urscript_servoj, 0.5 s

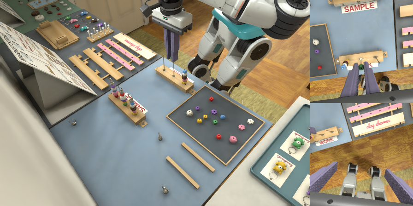R joints 105 0 -78 88 105 -102 90, 367 68 262, 0 0 -100, 0 -100 0, 128. L joints 67 55 -58 105 81 -105 70, 448 294 120, -1 0 -100, 41 -91 0, 14. Torso joints 345. Base. Camera 650 843 565, -13 -63 -77, -95 30 -8
servoj([1.8281, 0.0072, -1.3639, 1.5313, 1.8239, -1.7829, 1.5785]) # right
rq_move(0) # right
servoj([1.1679, 0.9614, -1.0171, 1.8313, 1.4087, -1.8370, 1.2135]) # left
rq_move(227) # left
set_torso([0.345])
set_base([0.000, 0.000, 0.0000])

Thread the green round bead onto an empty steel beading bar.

servoj([1.1366, 0.9766, -1.0221, 1.8543, 1.3953, -1.8090, 1.2188]) # left
rq_move(237) # left
set_base([0.000, 0.000, -0.0001])
